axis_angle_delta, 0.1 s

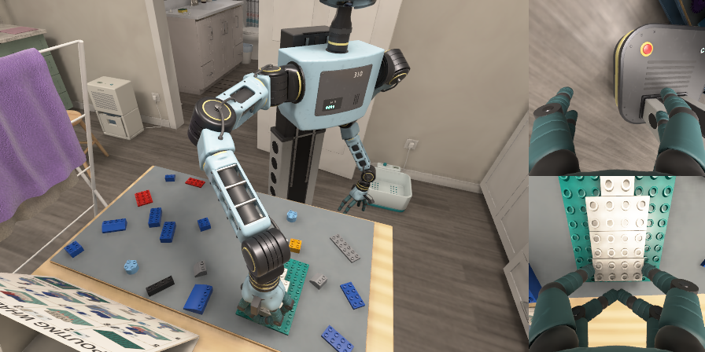R 513 -465 863, 0 0 -100, 73 68 0, 56, tips 18 -34 130, 19 38 131, -19 6 124, -19 -5 124. L 58 268 469, 0 -18 -98, 0 -98 18, 112, tips 19 66 131, 19 -66 131, -19 -66 131, -19 66 131. Base. Camera 785 -611 1499, -70 36 -62, 44 90 3

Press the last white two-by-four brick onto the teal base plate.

right position: -0.1 0.0 -1.2; rotation: -0.61 0.71 0.35 0.1; gripper: 4.1; thumb: 0.0 3.5 -1.2; index: 0.0 -5.2 -2.3; middle: 0.0 -1.6 -1.0; ring: 0.0 1.6 -1.0
left position: 0.0 0.0 0.0; index: 0.0 0.0 0.0; middle: 0.0 0.0 0.0; ring: 0.0 0.0 0.0
